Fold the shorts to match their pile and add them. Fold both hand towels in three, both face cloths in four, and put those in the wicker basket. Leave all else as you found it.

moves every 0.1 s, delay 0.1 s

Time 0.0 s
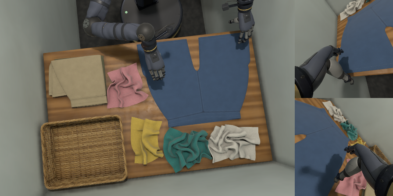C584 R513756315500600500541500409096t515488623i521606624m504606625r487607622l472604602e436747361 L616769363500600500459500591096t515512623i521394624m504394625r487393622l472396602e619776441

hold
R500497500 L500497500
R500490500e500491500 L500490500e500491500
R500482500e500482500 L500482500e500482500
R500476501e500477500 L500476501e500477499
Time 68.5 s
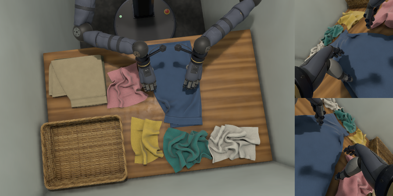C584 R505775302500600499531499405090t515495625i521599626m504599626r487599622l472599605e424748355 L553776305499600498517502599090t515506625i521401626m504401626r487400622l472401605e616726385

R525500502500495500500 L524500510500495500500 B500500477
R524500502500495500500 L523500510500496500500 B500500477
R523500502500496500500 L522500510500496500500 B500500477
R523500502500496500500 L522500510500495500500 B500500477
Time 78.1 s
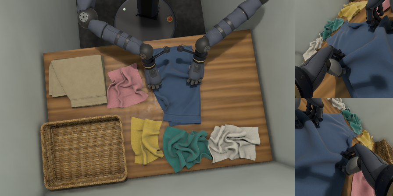C584 R513788303501600496536496407025t515528624i521568626m504568626r488568621l472569609e432737366 L559788308500600495512505599025t515472624i521432625m504432625r487432622l472430609e622717384

R500504500499500500500t505539482i500479492m500488495 Li500505500m500505500l500505500
Rt505536481i499480493m500489496l500497500 Lt500499500i500501500m500501500r500505500l500504500
Ri499482493m500491497r500498500l500498500 Lt502482494i499510497m500505498r500504500l500504500
Rm500491497r500497500l500498500 Lt504466485i499518493m500509496r500504500l500504500
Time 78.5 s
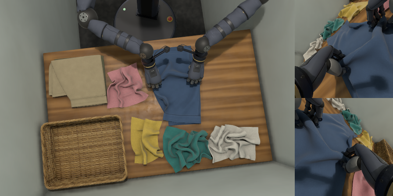C584 R513788303502600495536495407003t516544620i520561624m504563623r487563622l472565609e432738366 L559788308500600495512505599020t515470624i521436626m504436625r487438622l472436609e622717384

Rt505529483i500480492m500490497l500498500 Lt506459478i499523490m501512495
Rr500497500l500497500 L501502500t505468482
Ri499479492m501489496r500497500 Li499521491m501510496l500501500
Rt504530482m501489496r500497500l500498500 Lt504469482m500511496r501502499l500501500
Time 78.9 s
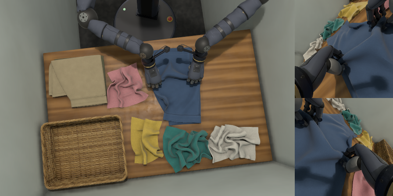C584 R513788303502600495536495407003t517544620i521562624m504562624r487561622l472562609e432738366 L559788308500600494513506599004t516458621i521439624m505439624r487440622l472439609e622717384

R499502499i499478492r500497499 L501502500500499500500i499522491r501503499l500502500
Ri501478491l500499500 Lt504469481i499523490m500512495l500502500
Rt505531481i501477491m500488496r500497499l500499500 L501503500500500500500t504468481i499524490m501513495r500504500l500502500
hold
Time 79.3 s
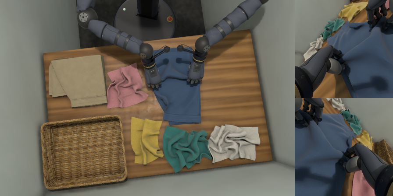C584 R513788303502600495536494407003t517544621i521562625m504561624r487560622l472560609e432738366 L559788308499600494512506599003t516457621i519438625m504439625r488441622l472441609e622717384

Rl500499500
Ri499477490m501488495r500497500l500499500 Li501525490r500503499l500501500
Rt504532480
Rl500499500 Lt504467480m500513494r500503499l500501500
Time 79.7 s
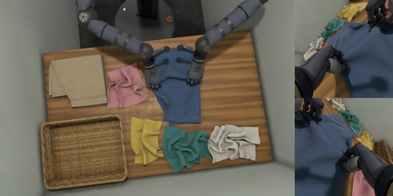C584 R513788303502600495536494407002t515544621i517561624m503561624r487558622l472559609e432738366 L559788308499600493512507599003t518457621i523439625m505440625r487443622l472443609e622717384

L500503500t503466480r500503499l500501500
Rt506532481 Lm500513494
R499501499 L499501500m500513494r500503500l500501500
R499498499 L500499500t501466479i492525489
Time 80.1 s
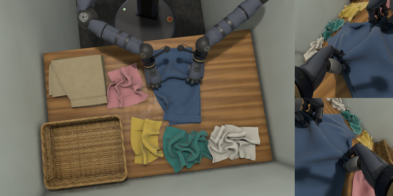C584 R513788303502600495536494407002t515544621i516561624m504560624r487558622l472558609e432738366 L559788308499600493512507599003t520457622i528440625m505440625r487444622l472444609e622717384

R499494499500501499500 L500496500500500500500m500514494l500501500
R498490499499501499500i504476490m501488495 L500491500t502465479
R498488500r501498499l500499500 L501488500499500500500t503466479i497527488
R499487500499500500500e495489497 L501487500t503466479i498528488r500502499l501501500
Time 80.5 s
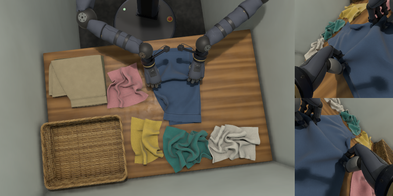C584 R513785302502600494535494407002t515545621i516562624m504560625r487558622l472558609e431737366 L559786307499600493512507599002t518456622i522438626m504442625r487446622l472445609e622717385

R499487500499501500500e496487496 L501487500499500500500
R499487499499501500500t505532480e496486496 L501487500499500500500t503466479
R499488500499500500500e496488497 L501487500499500500500i500529487m501513494l500501500
R498488500499500499500e495491498 L501487500499499500500
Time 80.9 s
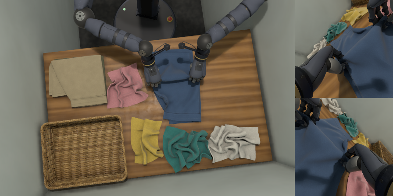C584 R513780302503600493535492407002t516545621i516562625m504560625r488557622l472557609e430733365 L559780307499600492513508599001t518456622i520438626m504442625r487447622l473446609e623715386

R498488500499501499500 L501488500499499500500
R498487499499501500500 L501488500499500500500
R498489499499501500500 L501489500499500500500
R499492499 L501491500r501502500
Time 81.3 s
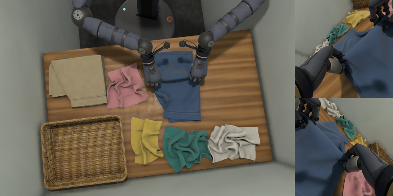C584 R512775302504600491535490407002t516545621i516562625m504560625r488557622l472557609e428729364 L559775307499600490512510599001t519456622i521438626m505442625r487447622l473446609e624714388

R499495500 L501495500
R499497500
Lt503465478
hold
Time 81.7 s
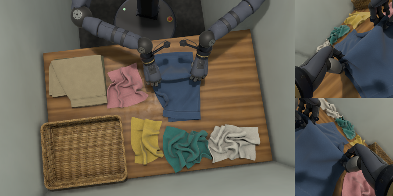C584 R512773302504600491534490407002t516545621i516562625m504560625r488557622l472557609e428729364 L559773307499599490512510599001t519456622i521438626m505442625r488448622l473446609e624713388

hold
R498496499499500500500 L501496500499500500500
R498491499498500500500 L501492500
R498485499497501499500 L501485499498500500500
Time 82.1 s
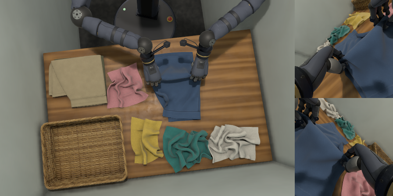C584 R512772302504599490534489407002t516545621i516562625m504560625r488557622l472557609e428728364 L559772307498599489512511599001t519456622i521438626m505442625r488448622l473446609e624713388

R498480498497501499500 L501480499497500500500
R498476498497501499500 L500476499496500500500
R498475498496501499500 L500475498496500500500
R498475497496501499500 L500475498496500501500
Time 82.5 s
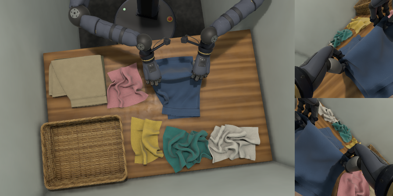C584 R512764301506599485533484407002t516545621i516562625m504560625r488557622l472557609e427726363 L559764306498599484513516598001t519456622i521438626m505442625r488448622l473446609e625711390

R498475497496501499500e497487498 L501476498496500501500
R498475498496501499500e497486498 L501475498496500500500
R498475498496502499500 L500475498496500500500
R498475498496502498500 L500475498496500500500
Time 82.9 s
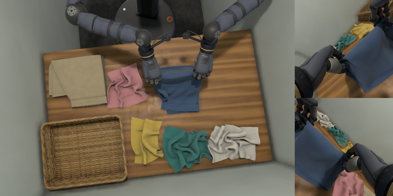C584 R512753300507598480532479408001t516545621i516562625m504561625r488557622l472557609e425721362 L559753305497598479513521597001t519456622i521438626m505442625r488448622l473446609e626709392

R498475498496501498500r500498499 L501475498496500500500
R498478498497501499500 L501478499496500500500
R499482498498501500500m501487495 L500483499497500500500
R499489499498500500500 L501489499
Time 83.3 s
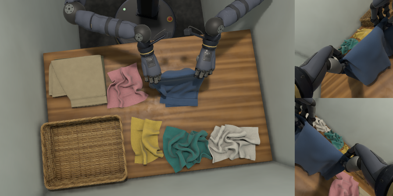C584 R511744299508596475530473408001t516545621i516562625m504561625r488557622l472557609e424717362 L559744304496596473513527595001t519456622i521438627m505442625r488448622l473446609e626708393

Ri504475490
hold
Rt505532480m501487494r500498500
hold
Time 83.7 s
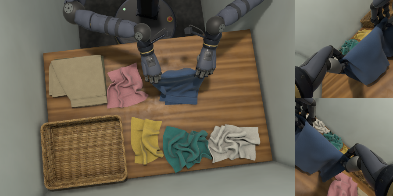C584 R511742299509596474530472409001t516545621i516562625m504560625r488557622l472557609e424716362 L559742304496596473513527595001t519456622i521437627m505442625r488448622l473446609e626708393

Rt505533480l500499500
Rr500498499
hold
Ri504474489
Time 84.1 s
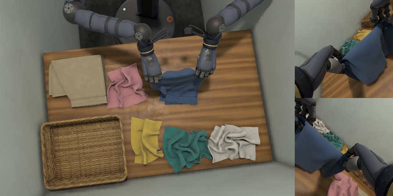C584 R511742299509596474530472409001t516545621i516562625m504560625r487557622l472556609e424716362 L559742304496596473513527595001t519456622i521438627m505442625r488448622l473446609e626708393

Rt505533479
hold
hold
hold
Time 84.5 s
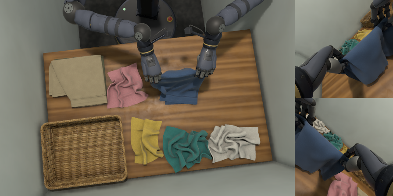C584 R511742299509596474530472409001t517545621i518562625m505560625r487557622l472556609e424716362 L559742304496596473513527595001t519456622i521438627m505442625r488448622l473446609e626708393

hold
hold
hold
R500494498 L501494498499500500500
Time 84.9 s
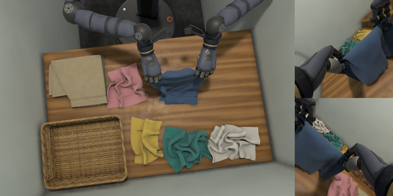C584 R511742299509596474530472409001t517545621i518562625m505560625r487557622l472556609e424716362 L559742304496596473513527595001t519456622i521438627m505442625r488448622l473446609e626708393

R501487496499501499500 L502487496498500500500
R501479494497501499500 L502479494497500501500
R501474492496501499500e502486499 L502474492496500501500
R500472492496501499500e502485499 L501472491496500500500
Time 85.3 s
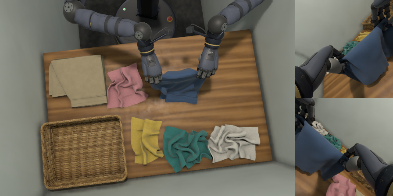C584 R512736297509595471529470409001t517545621i518562625m505560625r487557622l472556609e425714362 L560736302495595470513530594001t519455622i521437627m505442625r488448622l473446609e626708393

R498472492496501499500e502486499 L500471491496500500500
R496472491496501499500e500487499 L498472492496500501500
R494471491495501498500e497488501 L496472492495501501500
R491473492494501498500e494488501 L494473492494501500500l500501500
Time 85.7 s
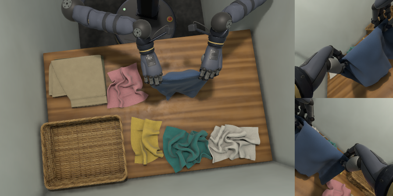C584 R511724293511593466528464411001t517545621i518562625m505560625r487557622l472556609e426708361 L559724298494593465513536592001t519455622i521437627m505442625r488448622l473446609e625708390

R488474491494501498500r500498499e493490501 L490474492494500500500
R483478490494502498500m500486494 L485478491494500501500
R478483490494502498500 L481483491493501501500m500514493
R475489491495502499500 L477489492494501501500
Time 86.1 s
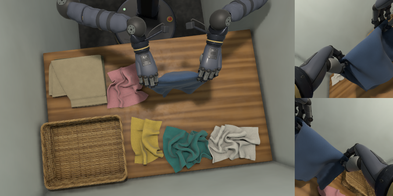C584 R506714289512590458525456414001t517545621i518562625m504560626r487556622l472556609e423704362 L554714294493590457514544589001t519455622i521437627m505442625r488448622l472447609e622708384

R472493491496502499500r500498500 L474493492
R470495492497502499500m501486493 L473496492498500501500
R470497492 L472497492497501500500e485500476
R470497493498501500500 L472497493
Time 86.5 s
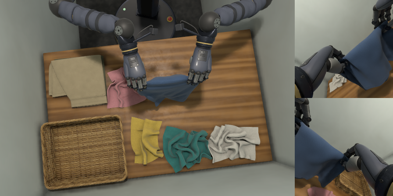C584 R495712285513587453522451416001t517545621i518562625m504560626r487556622l472556609e415705364 L543712290491588453515548586000t519455621i521437627m504442625r488448622l472447609e617709374

R470497493498501500500 L472497494498500500500
R470497493498501499500e479501508 L472498494498500501500
R470498493e480500508 L472498493i498531486
R470498493499501500500e482502508 L472497493498500500500
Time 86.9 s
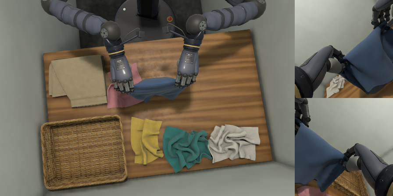C584 R483711282513586451521449417001t517545621i518562625m504560626r487556622l472556609e407706367 L531711287491586450515550585000t519455621i521437627m504442625r488448622l472447609e610710364

R470499493498502500500e483503508 L472498494498501500500
R470499493e482503509 L472499494
R470497493499501499500e483501509 L472498493498500501500
R470498494499501499500 L472498494
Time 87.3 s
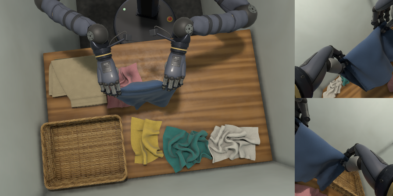C584 R471710279512585449520448417001t517545621i518562625m504560626r487556622l472556609e399707370 L519710284490586449516552584000t520455622i522437627m504442625r488448622l472447609e601710355

R471499495498501500500 L473500495498501500500
R481499496 L483499496
hold
hold
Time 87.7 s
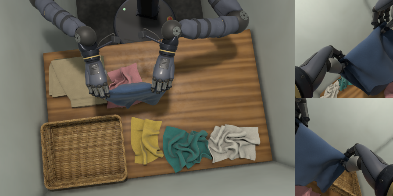C584 R461710277512584448519446418001t517545621i518562625m504560626r487556622l472556609e394708373 L509710282490584447517554583000t520455622i523437627m504442625r488448622l472447609e593710349

hold
hold
L499500501
R496499500 L498500500
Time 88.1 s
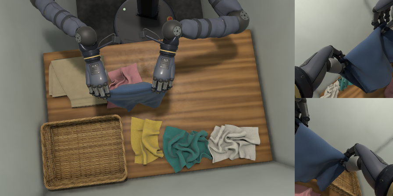C584 R462710277512584448520446418001t517545621i518562625m504560626r487556622l472556609e393708373 L510710282489584447517554583000t520455622i523437627m504442625r488448622l472447609e592710349

R488499497 L489499498
R477499495499501499500 L478499495499500500500
R470500494498502499500 L471499494498500500500
R468500493 L470500494
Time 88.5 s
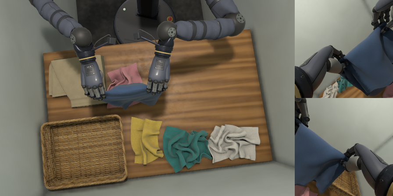C584 R456710275512584447519446418001t517545621i518562625m504560626r487556622l472556609e391708375 L504710280489584447517554582000t520455622i523437627m504442625r488448622l472447609e588710347

R469499493499501500500 L472499494498501501500e476497489
R471498494498501500500 L473499494e477496490
R471499494498502500500 L473499495498501501500
R470501494499502499500e489499509 L472500495
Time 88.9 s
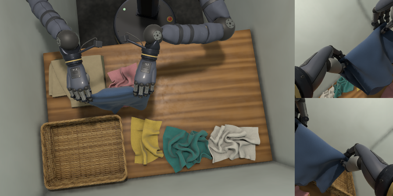C584 R443710272511583445517444419001t517545621i518562625m504560626r487556622l472556609e386709378 L491710277488583445517556581000t520455621i523437627m504442625r488448622l472447609e578710342

R470500494499502499500 L471500494499501500500
R470500494499502500500 L471501494499501500500
R470500494499502500500t504533479 L472500495498501501500
R471500494499502500500r501498499 L472501495
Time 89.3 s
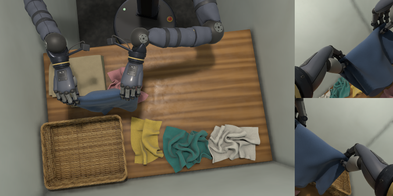C584 R431710270511582444515443419001t517545621i518562625m504560626r487556622l472556609e382709382 L479710275487582444519557580000t520455621i523437627m504442625r488448622l472447609e567710338

R470500494499502500500 L472501494499501500500
R470501494 L472501494499501500500
R470501495499502500500l500499500 L472501495498501500500
R470501495498502500500 L472501495498501501500e475496498
